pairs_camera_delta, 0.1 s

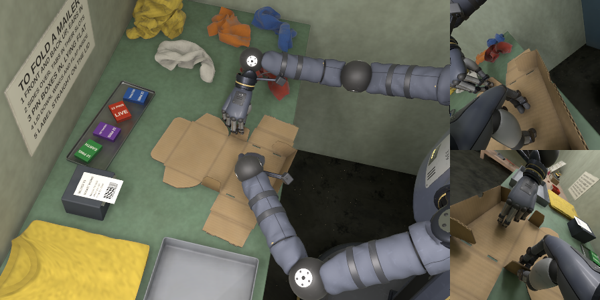R 48 -65 1546, -1 62 79, -41 71 -57, 0, tips 15 38 124, 23 52 125, 6 52 125, -10 40 65, -22 39 59. L 84 90 1477, -8 60 80, -23 77 -60, 37, tips 15 -21 124, 24 -73 125, 6 -72 125, -10 -40 66, -21 -39 60. Base. Camera 1246, 7 -59 -80

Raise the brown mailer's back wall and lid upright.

R: position x=+6 y=+1 z=-3 rotation rx=+2.8 ry=-5.6 rz=+4.5 thumb thumb_x=+5 thumb_y=+33 thumb_z=-18 index index_x=-4 index_y=-16 index_z=-9 middle middle_x=-1 middle_y=-16 middle_z=-10 ring ring_x=+0 ring_y=+0 ring_z=-3 little little_x=+1 little_y=+0 little_z=-3 | L: position x=-1 y=+13 z=+12 rotation rx=-2.0 ry=-0.5 rz=-0.1 grip=+7 thumb thumb_x=+1 thumb_y=+1 thumb_z=+0 index index_x=+1 index_y=-10 index_z=+2 middle middle_x=+0 middle_y=-1 middle_z=+1 little little_x=+0 little_y=+0 little_z=+0
